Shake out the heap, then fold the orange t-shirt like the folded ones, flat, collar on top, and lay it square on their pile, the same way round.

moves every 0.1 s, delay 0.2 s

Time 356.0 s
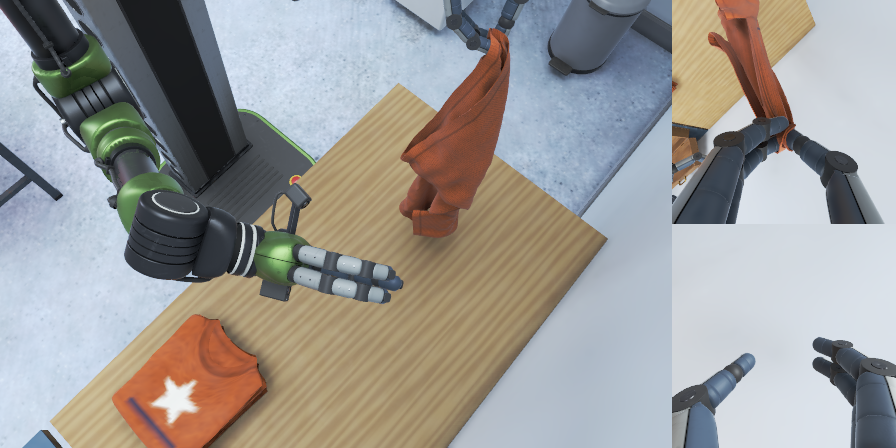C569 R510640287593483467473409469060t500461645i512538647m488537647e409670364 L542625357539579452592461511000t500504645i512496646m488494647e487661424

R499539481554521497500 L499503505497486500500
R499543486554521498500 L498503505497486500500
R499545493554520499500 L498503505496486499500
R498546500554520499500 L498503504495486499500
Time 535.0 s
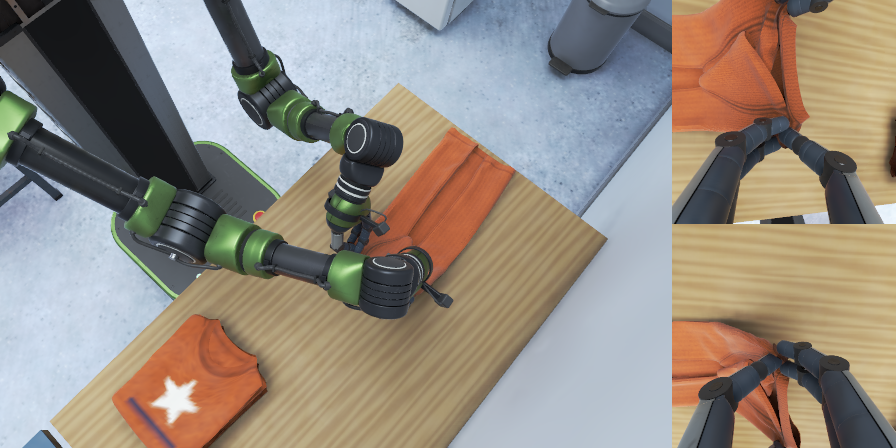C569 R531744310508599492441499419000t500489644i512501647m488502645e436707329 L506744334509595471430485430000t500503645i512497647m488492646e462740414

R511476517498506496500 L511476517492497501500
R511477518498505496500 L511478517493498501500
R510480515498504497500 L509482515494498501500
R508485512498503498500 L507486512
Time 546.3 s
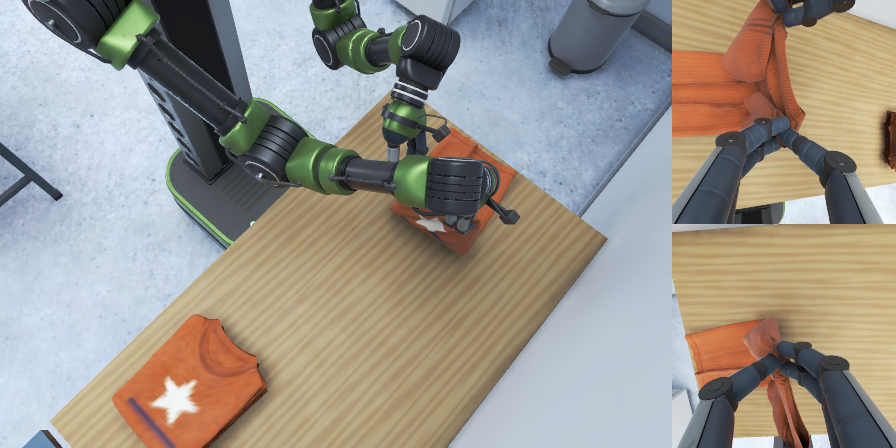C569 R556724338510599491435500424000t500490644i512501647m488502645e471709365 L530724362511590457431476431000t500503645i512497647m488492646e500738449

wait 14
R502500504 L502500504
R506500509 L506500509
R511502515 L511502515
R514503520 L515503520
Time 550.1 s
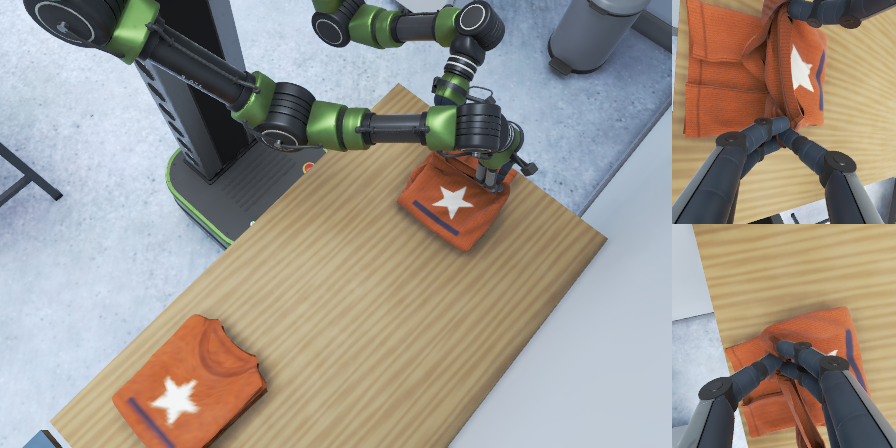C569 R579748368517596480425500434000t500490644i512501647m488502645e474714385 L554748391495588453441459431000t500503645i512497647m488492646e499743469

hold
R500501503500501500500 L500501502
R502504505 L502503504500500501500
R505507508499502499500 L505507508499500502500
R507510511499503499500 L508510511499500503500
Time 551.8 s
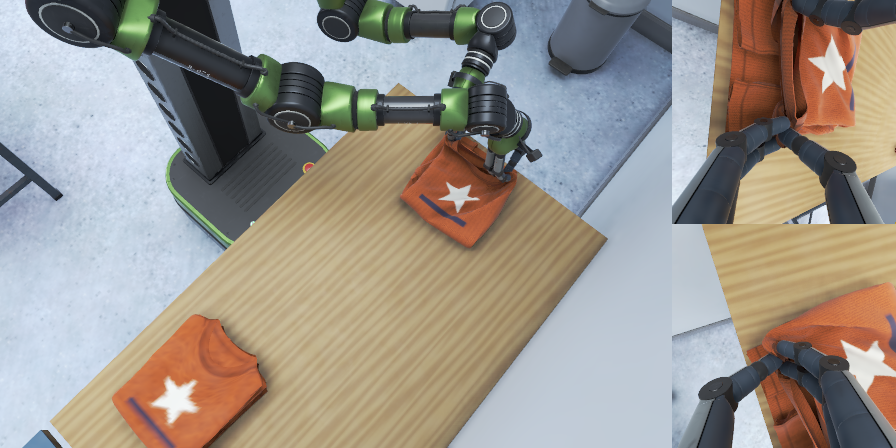C569 R589760380517595472418498443000t500490643i512501647m488502645e479709393 L563760403485584448447449432000t500503645i512497647m488492646e502743473

R503504505t500529482
L500502503
hold
hold
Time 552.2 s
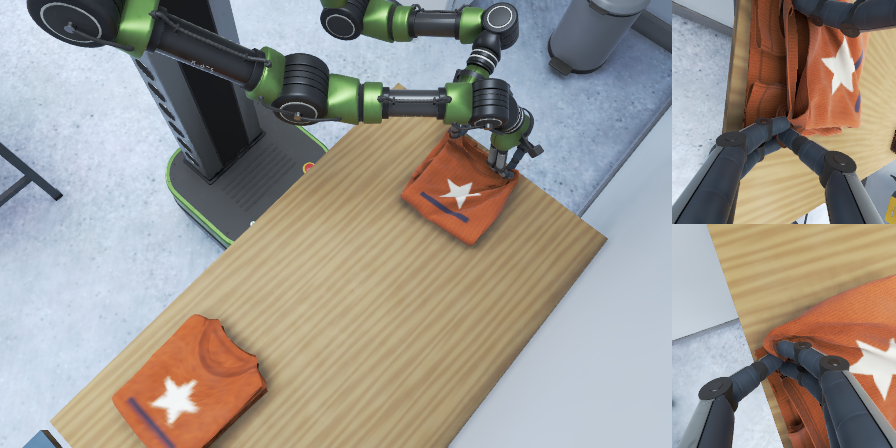C569 R591763383517594470417497445000t500490643i512501647m488502645e481707395 L565763406482582446449445434000t500503645i512497647m488492646e503743474

R498499500500500500500 L499499500
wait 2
R499499500t500526485i500478486m500480488 L499499500t500473481i500522487m500521489
R499499500501500499500t500511494i500495494m500497496 L499500501502500499500t500492493i500505495m500507496
R500499500t500492500i500516499m500516500 L500500502503500498500t500515500i500485500m500490500
R500500500501500499500t500484502i500523500m500522501 L500500502503500498500t500523501i500482500m500484501
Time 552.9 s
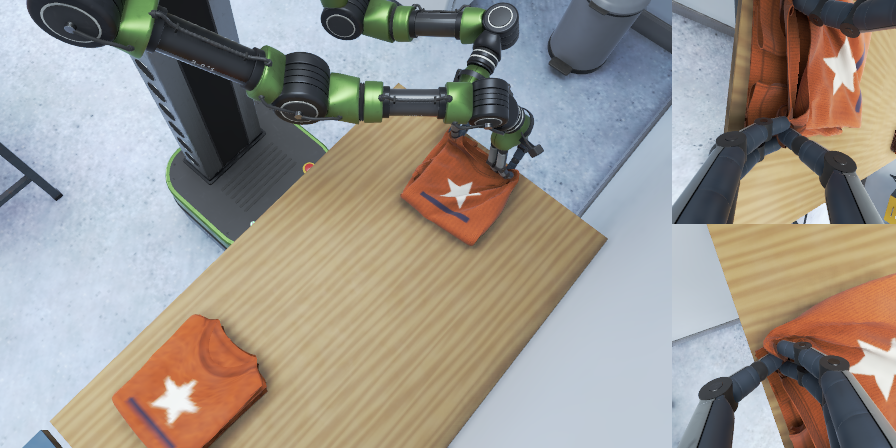C569 R592763383516594469417497445000t500490644i512502647m488502645e481706395 L566763407482582446449445433000t500503645i512497646m488492646e503743474

R500500500501499499500t500481504i500523501m500523502 L500500502503500498500t500525502i500476501m500481502
R499500500502499499500t500488502i500514500m500513501 L500500501503500498500t500514501i500486501m500489501
R499500500502500498500t500496500i500505500m500504500 L500500501503500498500t500504500i500494500m500496500
R499500500502500498500i500500501 L500500501504500498500i500499500
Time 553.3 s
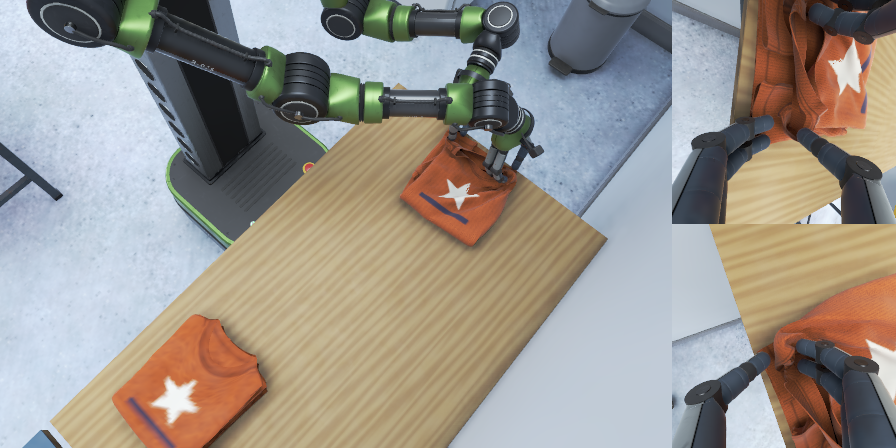C569 R592764383517594471417498445027t500477645i512521646m488521646e481706395 L566764407483584449448448432026t500522645i512481646m488479646e503743474

Rt500501500i500499500m500499500 L500500502
R500500500501499499500i500499500 L500500502503500499500t500497500i500502500m500502500
R500500500501500499500 L500501502503500499500t500494499i500505499m500505499
R500500500502500498500 L501501502504500498500t500491497i500507498m500508498
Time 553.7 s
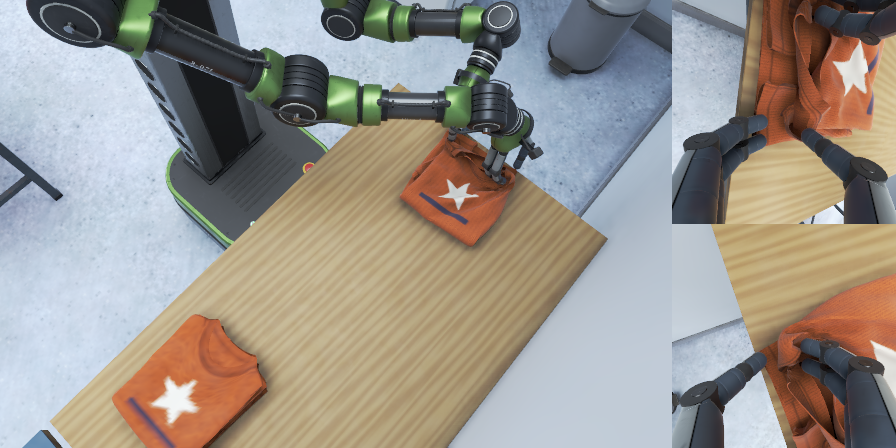C569 R592764383519594473417501444035t500473645i512525647m488525646e481707395 L567764408485587452447452430035t500527645i512475646m488475647e504743473

R501499502501500497500 L502500503t500494498i500505499m500506499
R503499505501499496500 L503499506503499498500t500505501i500496501m500496501
R506497508500499495500 L506498509503499497500
R508496510500499494500 L508497513503499497500
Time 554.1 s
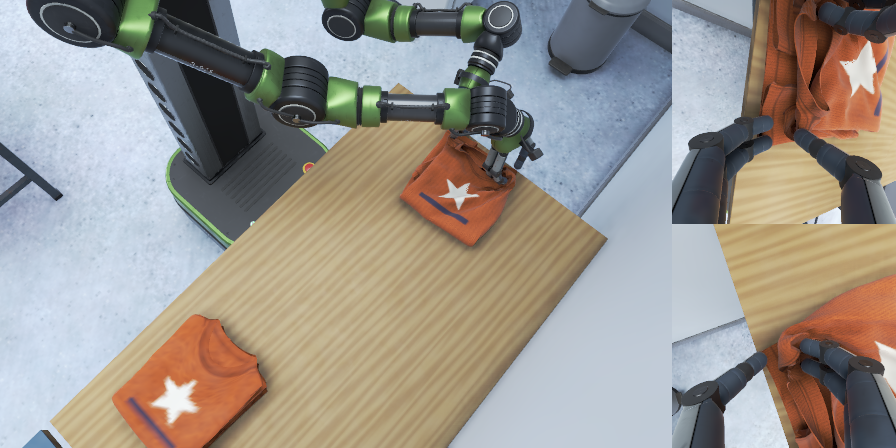C569 R593764384521594474417504444034t500474645i512525646m488525646e480707394 L567765409486589456446456428021t500519643i512481645m488481645e504742473

R508493508500499495500 L510495514503500497500
R505491504 L510493515503500497500
R502487500 L509490514502500497500
R500485498 L508487513501499497500
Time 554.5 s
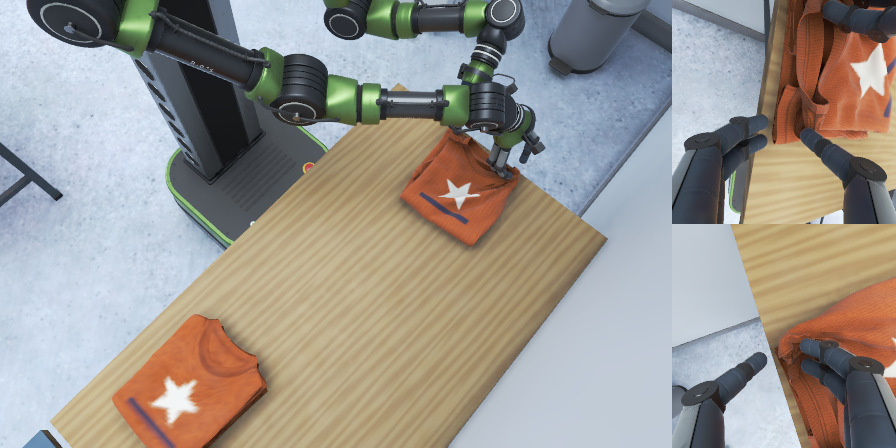C569 R596763386527593474418508443034t500474645i512525646m488525646e480708396 L571764413490590458446460426034t500526645i512475646m488475647e505742474

R500482497 L507485511500499497500
R499481498 L506483509
R499479498 L504482508499500498500
R499479497 L503480506499500497500
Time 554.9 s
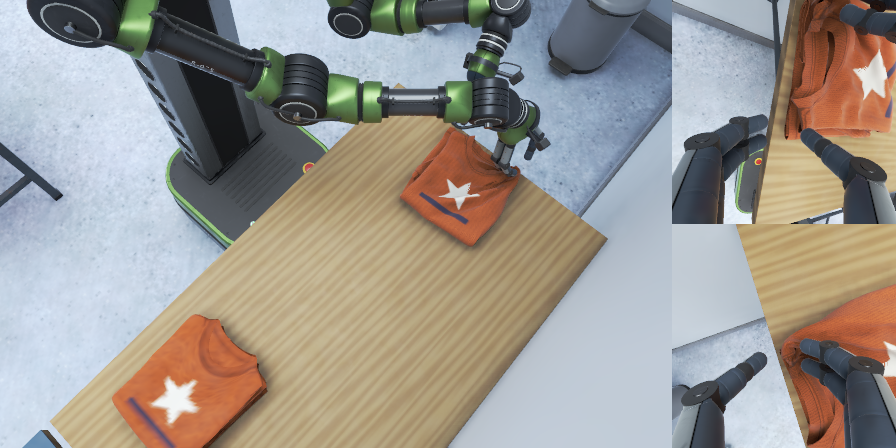C569 R597758386528593475418509443034t500474645i512525646m488525646e480707395 L574760417493591459445462425034t500526645i512475646m488475647e507742474

R499479496 L502480505499499497500
R498479496 L502480504499499498500
R498481497 L501483503499500498500
R498485498 L500487502499500499500
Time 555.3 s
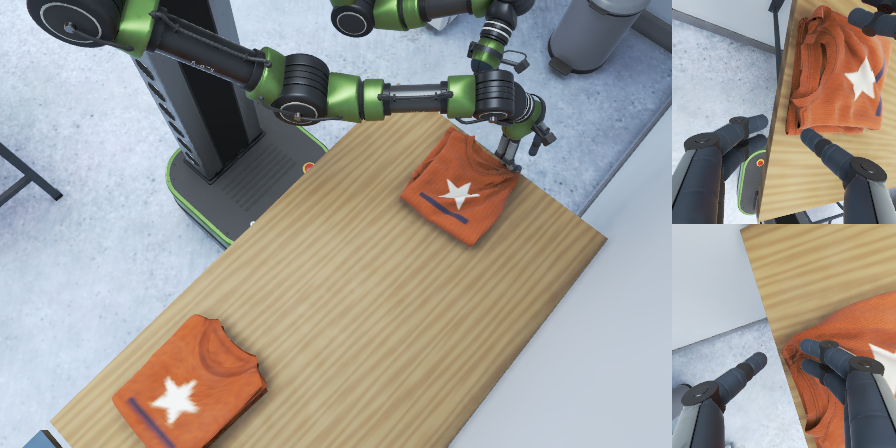C569 R597752385528593475418509443034t500474645i512525646m488525646e481707395 L575754419496591458444463425034t500526645i512475646m488475647e509741475

R498491499 L499492501499500499500
R498495499
hold
hold
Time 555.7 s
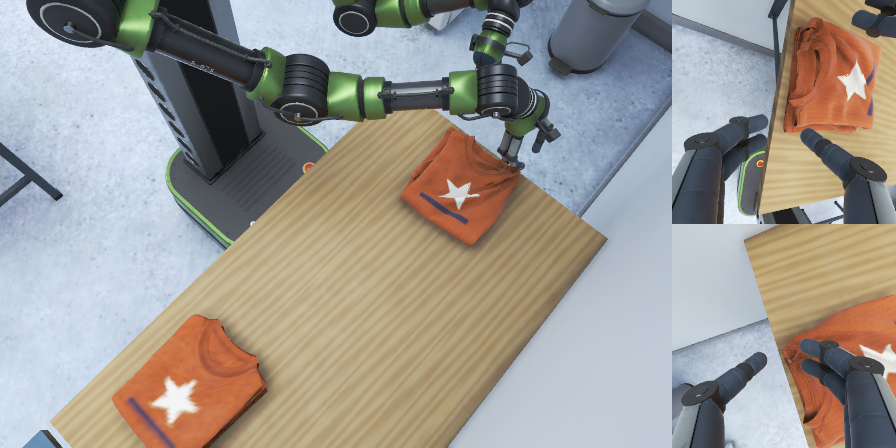C569 R597748384528593475418509443034t500474645i512525646m488525646e481706395 L576750420497590457444463426034t500526645i512475646m488475647e510741475

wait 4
R497499499 L498499499 B500502500
R496499498 L496499498 B500503500
R496499497 L496499497 B500504500
R495499496 L495499496 B500505500
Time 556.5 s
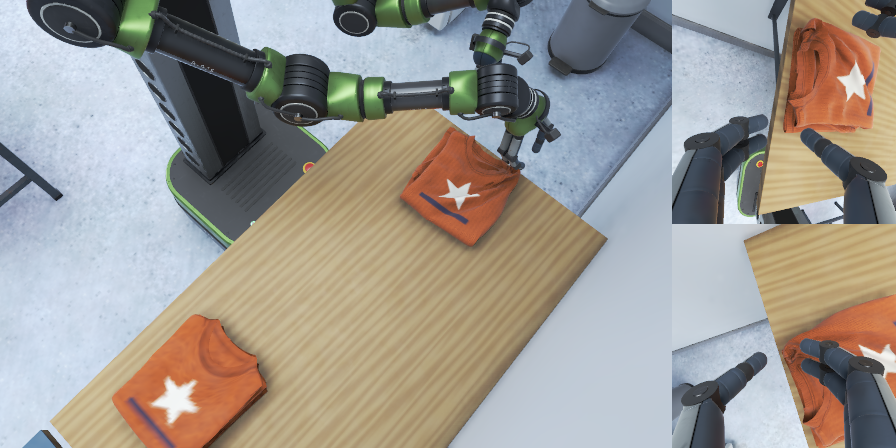C569 R597747384528593475418509443034t500474645i512525646m488525646e481706395 L576750420497590457444463426034t500526645i512475646m488475647e510741475

R494499494 L494499494 B500506500
R492499493 L493499493 B500507500
R491499492 L492499492 B500508500
R491499492 L491498492 B500509500
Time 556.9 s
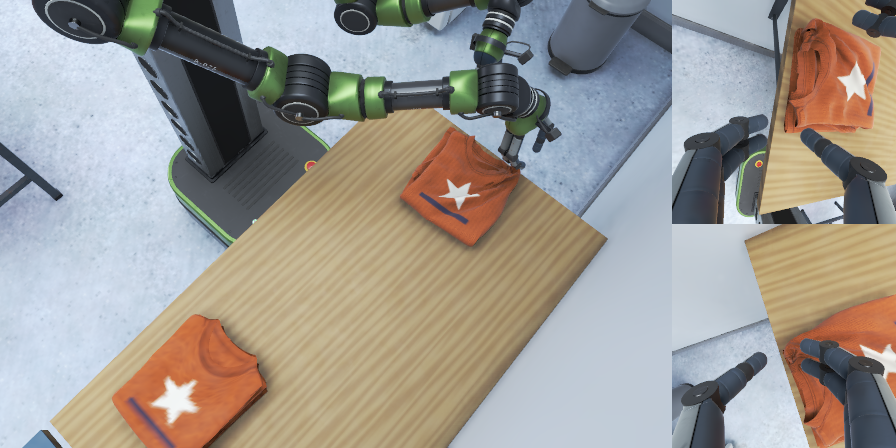C569 R597747384528593475418509443034t500474645i512525646m488525646e482708396 L576750420497590457444463426034t500526645i512475646m488475647e511741476

R491499491 L490499491 B500510500
R490499490 L489499490 B500511500
R488499488 L489499489 B500512500
R488499488 L488499488 B500513500
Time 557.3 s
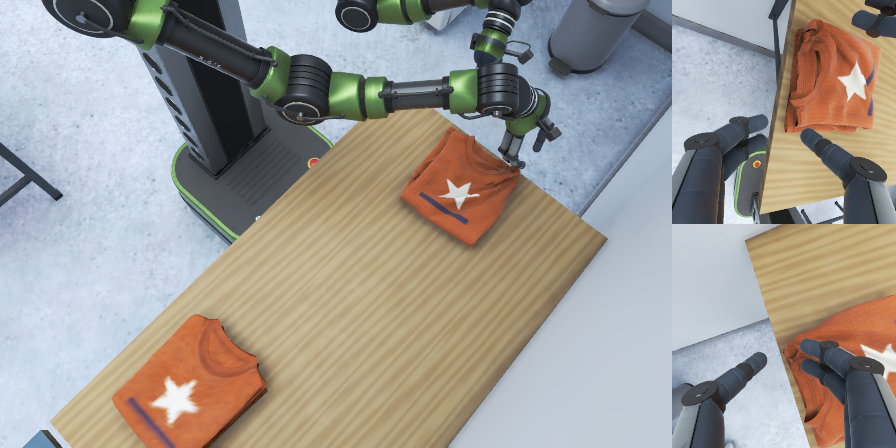C569 R597747385528593475418509443034t500474645i512525646m488525646e482710397 L576750421497590457444463426034t500526645i512475646m488475647e511741478

R487499487 L487499487 B500514500
R487499487 L487499487 B500514500
R486499486 L487499486 B500515500
R485499485 L486499485 B500515500
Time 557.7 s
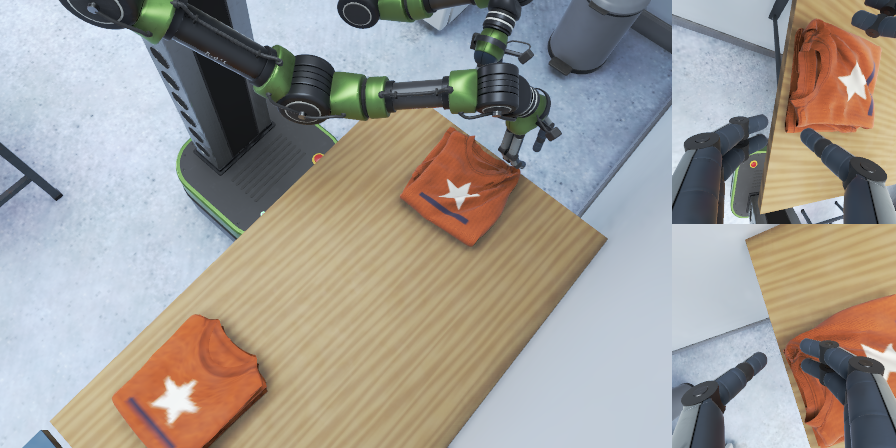C569 R598747385528593475418509443034t500474645i512525646m488525646e483713400 L576750421497590457444463426034t500526645i512475646m488475647e513742482

R485500485 L485499485 B500516500
R485499485 L484499484 B500516500
R485499484 L484499484 B500517500
R484499484 L485499484 B500517500
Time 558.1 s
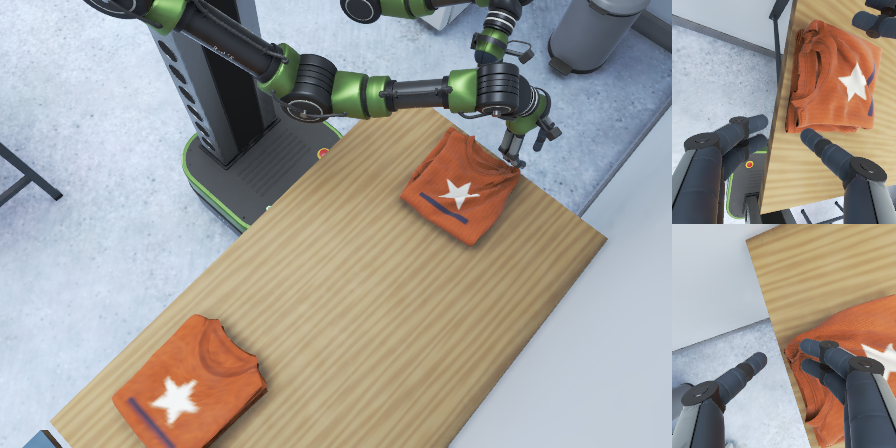C569 R598747385528593475418509443034t500474645i512525646m488525646e484717403 L577750421497590457444463426034t500526645i512475646m488475647e515743486

R484498483 L485499484 B500517500
R484500483 L484499484 B500517500
R484499483 L483499483 B500517500
R484499484 L483499484 B500517500
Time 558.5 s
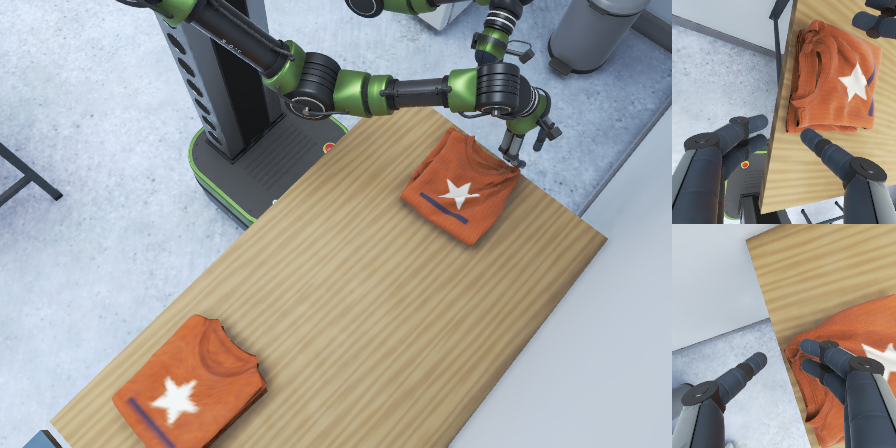C569 R598747385528593475418509443034t500474645i512525646m488525646e486720406 L577750421497590457444463426034t500526645i512475646m488475647e517743491

R483499484 L484499484 B500517500
R484499484 L485499484 B500517500
R485499484 L485499484 B500517500
R485500484 L485499484 B500516500
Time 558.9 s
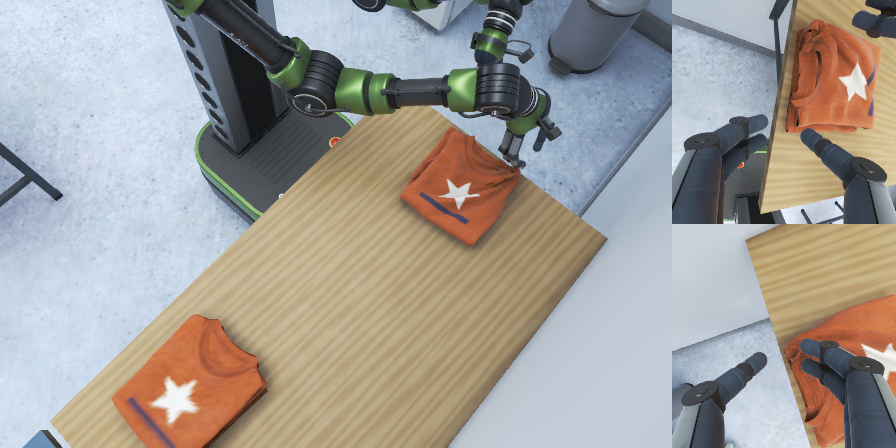C569 R598747385528593475418509443034t500474645i512525646m488525646e487722409 L577750421497590457444463426034t500526645i512475646m488475647e520744495

R485499484 L484499484 B500516500
R485499484 L485499485 B500515500
R485499485 L485499485 B500515500
R486499487 L486500486 B500514500
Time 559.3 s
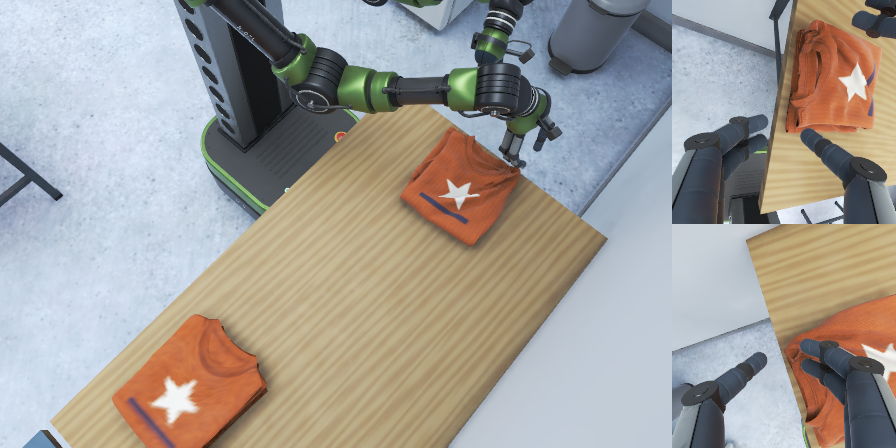C569 R598747385528593475418509443034t500474645i512525646m488525646e489724412 L577750421497590457444463426034t500526645i512475646m488475647e523744500

R487499487 L487500487 B500514500
R488499487 L488499488 B500513500
R488499488 L488499488 B500512500
R489500489 L489499489 B500511500
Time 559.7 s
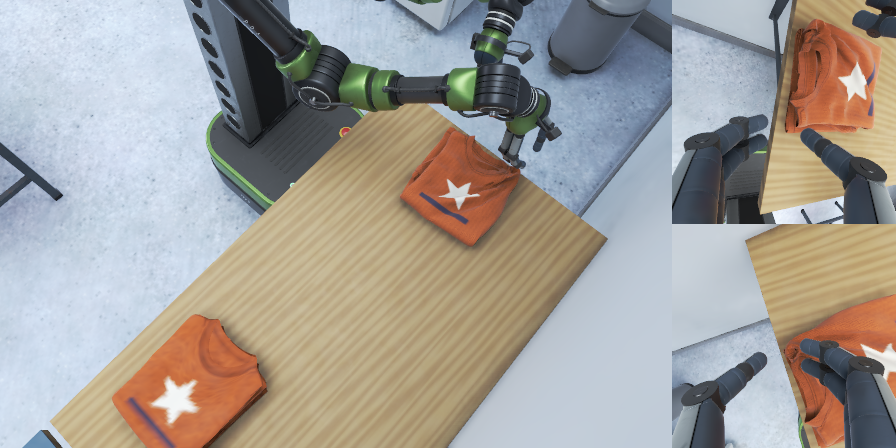C569 R598747385528593475418509443034t500474645i512525646m488525646e490726415 L576750421497590457444463426034t500526645i512475646m488475647e526744504

R489499489 L489499490 B500511500
R490499491 L490499491 B500510500
R491499492 L491499492 B500509500
R492499493 L492499492 B500507500
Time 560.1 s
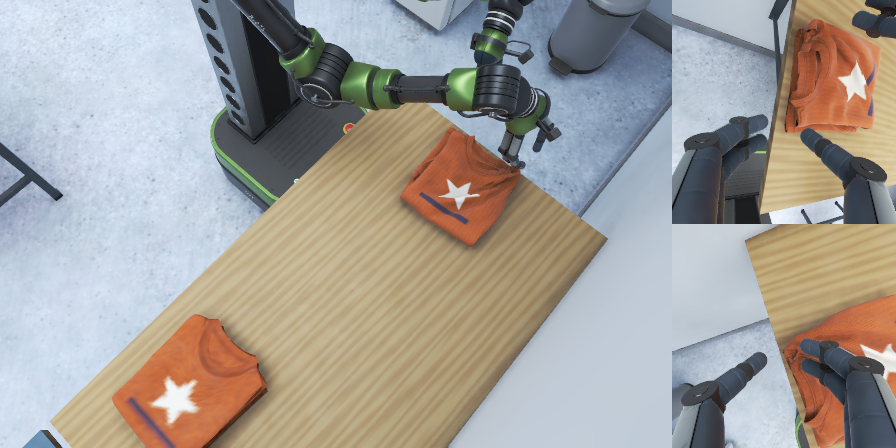C569 R597747385528593475418509443034t500474645i512525646m488525646e492727418 L576750421497590457444463426034t500526645i512475646m488475647e528744507

R493499493 L493499493 B500506500
R494499494 L494499494 B500505500
R495499495 L495500496 B500505500
R496499497 L496500497
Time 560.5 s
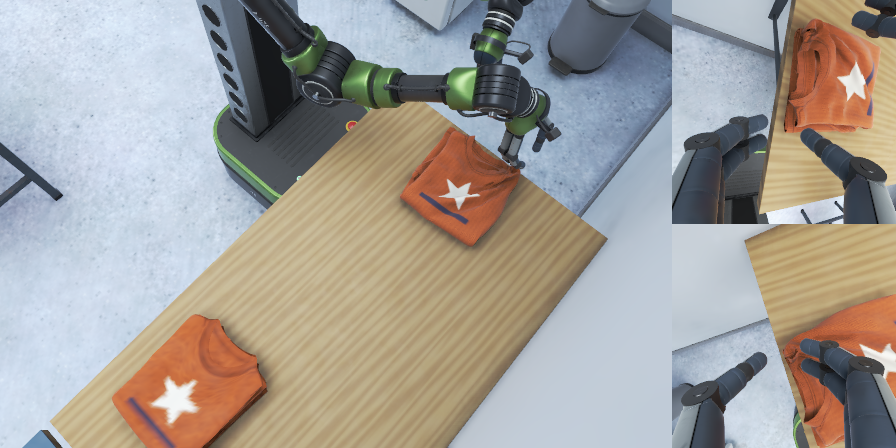C569 R597747385528593475418509443034t500474645i512525646m488525646e493728419 L576750420497590457444463426034t500526645i512475646m488475647e530744509

B500502500
R497500499
L498499499
hold
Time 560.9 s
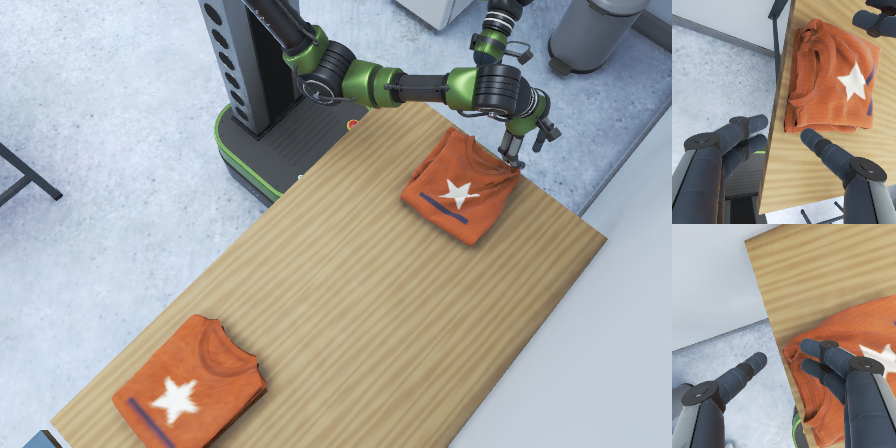C569 R597747384528593475418509443034t500474645i512525646m488525646e493728420 L576750420497590457444463426034t500526645i512475646m488475647e530744510

hold
hold
R497500501502501501500t500502500i500498500m500498500 L501499502t500503500i500497500m500497500
R495500502504503503500t500510500i500490500m500490500 L503499504500501500500t500511500i500488500m500489500
R493501503507505506500t500508498i500494499m500495499 L506500506500502501500t500512500i500487500m500487500
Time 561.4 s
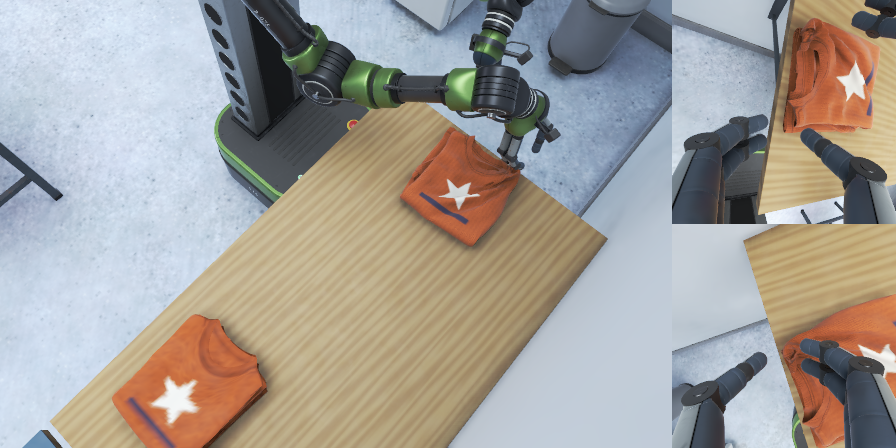C569 R597747384528593475418509443034t500474645i512525646m488525646e493728420 L576750420497590457444463426034t500526645i512475646m488475647e530744510

R491502504510506508500t500502500i500498500m500498500 L509500508500503501500
R490504504511507509500t500502500i500498500m500498500 L511500509500503502500m500495500
R490505504511508509500t500513496i500490497m500490497 L513500509500504503500t500502500
R490508504511508509500t500502500i500498500m500498500 L515501508500504504500
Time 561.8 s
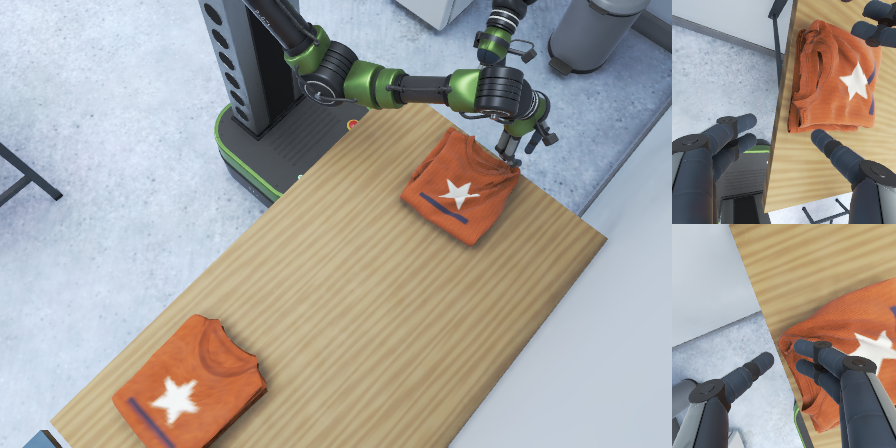C569 R595748385520596481415508448022t500480645i512519646m488519646e494727419 L578750422495590457443462427058t500538645i512463647m488463647e532744510

R490510504511509509500t500505498i500496499m500496499 L517502507499504505500
R491513504510510509500t500513494i500489496m500489496 L520504507498505507500
R491515504509511509500t500500501i500500501m500500501 L524504507497506508500
R493519503507511507500t500506498i500494499m500495499 L528506506496507510500
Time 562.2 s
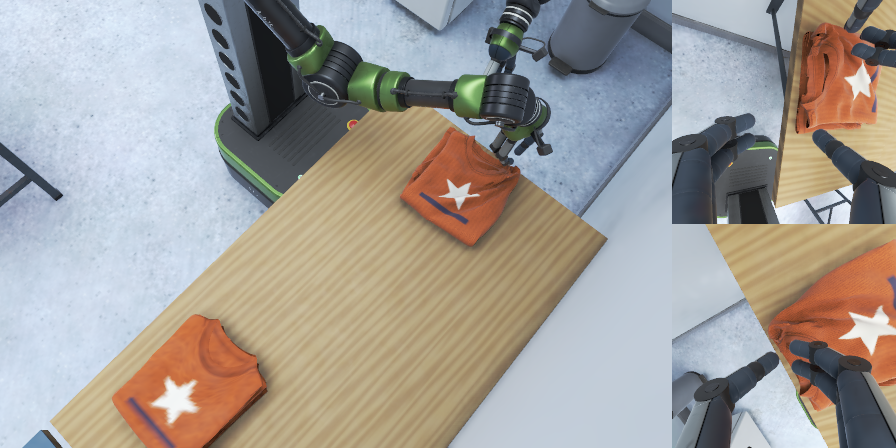C569 R591751387508599493409505458009t500487643i512514645m488514645e496725417 L583751425489590457441459430060t500539645i512462646m488462647e536743508

R496522502504511504500t500490505i500507503m500506503 L530508505495507512500
R498524500502510502500i500505502 L530511502493506513500
R500523500501509501500 L528513499493505513500
R501519499500507500500 L523513497494504512500
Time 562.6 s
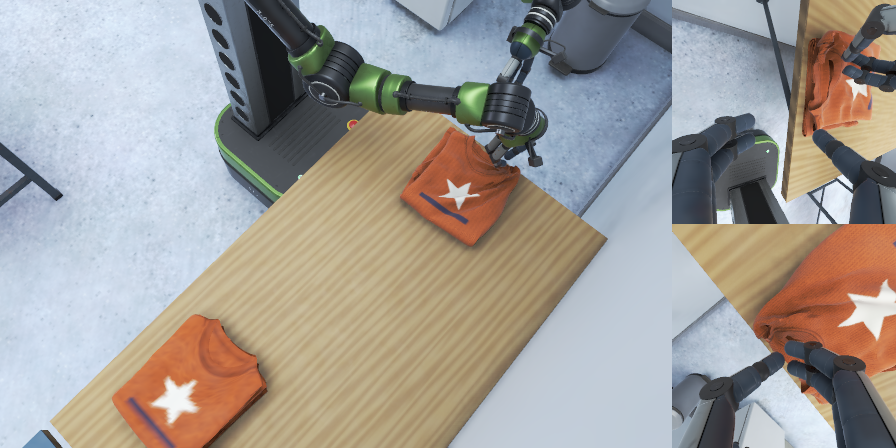C569 R589757388501600500405501468001t500492642i512509645m488510645e496725417 L591753426477586454441450436060t500539645i512462646m488462647e544740506

R502515499 L517510497495503509500
R503509498 L510506498497502505500
R505504497500501500500
R509501495
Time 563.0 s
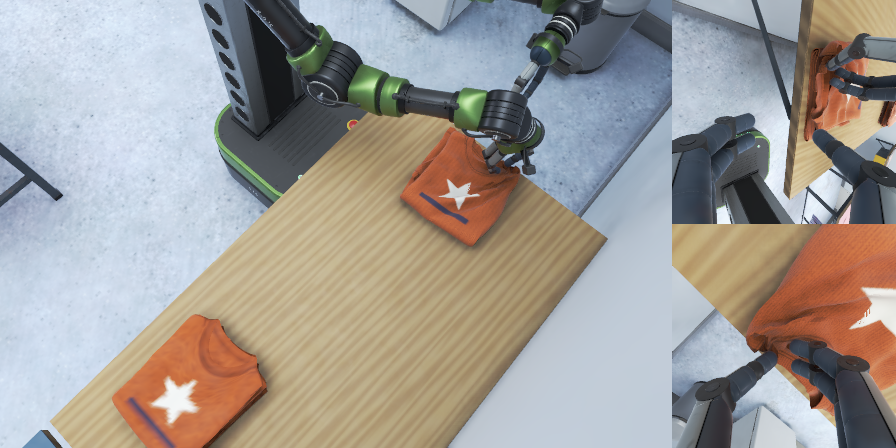C569 R590764387500600500403500477013t500484646i512514647m488514646e495726418 L599757425462578450446438443060t500539645i512462646m488462647e554736503

R512500492
R514500491 L499499500500500500500
R515500490
R515500490499500499500
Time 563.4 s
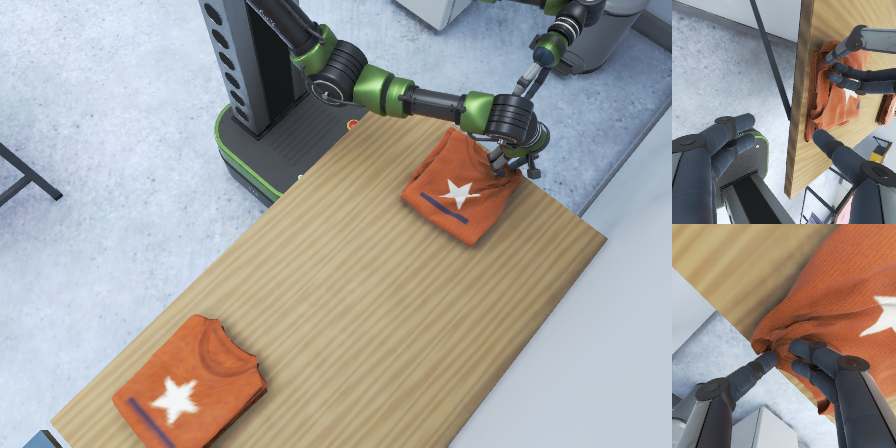C569 R593766385499600500402499478013t500484646i512515647m488514646e498724417 L601757425460577449447436445060t500539645i512462646m488462647e556735503

R515499489499500498500
R514499489498500498500
R513498488498500497500
R511497489497500496500
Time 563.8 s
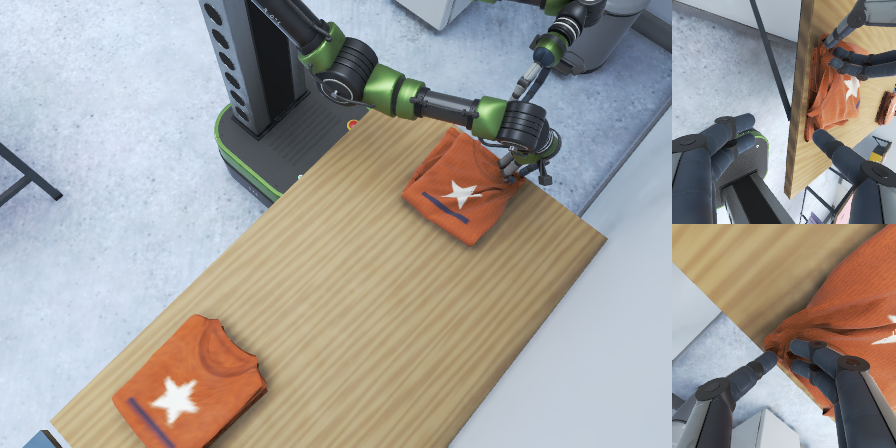C569 R599766382500600500402500478013t500484646i512515647m488514646e502719414 L601757425460576449447436445060t500539645i512462646m488462647e556735503

R508494490497500496500
R502491491497500497500
R497487492498500497500
R493484492498500498500
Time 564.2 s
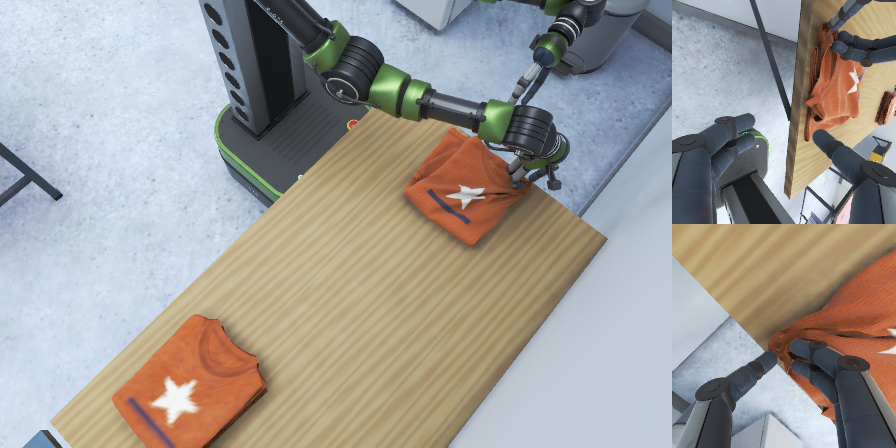C569 R603765378504600497403503478013t500484646i512515647m488514646e505716413 L601757425460576449447436445060t500539645i512462646m488462647e556735503

R492483493
R491483493
R492483493
R492483493
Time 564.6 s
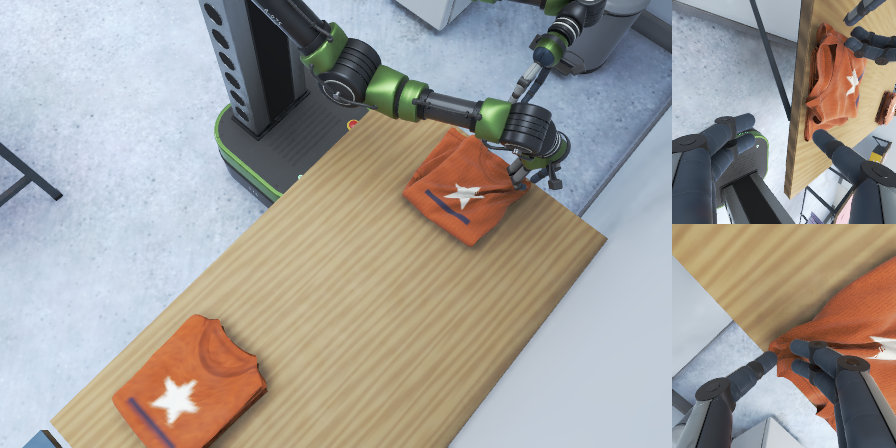C569 R601760376506600495403505478013t500484646i512515647m488514646e503717412 L601757425460576449447436445060t500539645i512462646m488462647e556735503

R492482493500500499500
R492483493
R492483492
R493486493
